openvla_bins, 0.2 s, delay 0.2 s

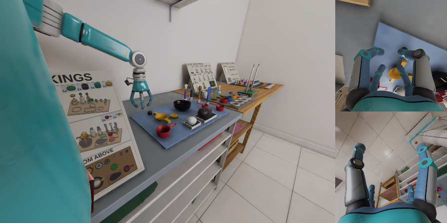R 505 18 -185, 0 91 42, -64 -33 70, 126, tips 0 -73 123, 72 0 123, 0 72 123, -72 0 123. L -131 -35 580, 1 91 42, -26 -41 87, 43, tips 0 28 123, 29 0 123, 0 -28 123, -28 0 123. Base. Head 50 25. Camera 292, 0 -91 -42

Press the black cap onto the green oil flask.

127 128 127 128 128 128 255 128 128 128 128 128 128 128 128 128 128 128 128 128 128 128 128 128 128 88 128 128 128 128 128 128 128 128 128 128 128 128 137 128 130 128 128
